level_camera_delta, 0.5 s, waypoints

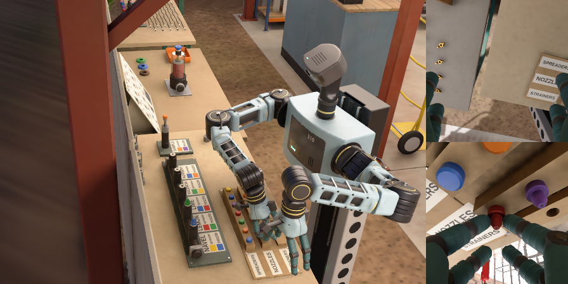R 239 1139 1244, 38 91 -18, 43 0 91, 11, tips 19 -14 131, 19 13 131, -19 13 131, -19 -13 131. L 235 950 976, 0 100 0, -45 0 89, 112, tips 19 66 131, 19 -66 131, -19 -66 131, -19 66 131. Base. Camera 2076, 2 54 84, 100 -5 0

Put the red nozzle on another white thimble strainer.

R498487500500500500489t500507498i500489496m500490497r500509497 L500500500500500500500 B500500500
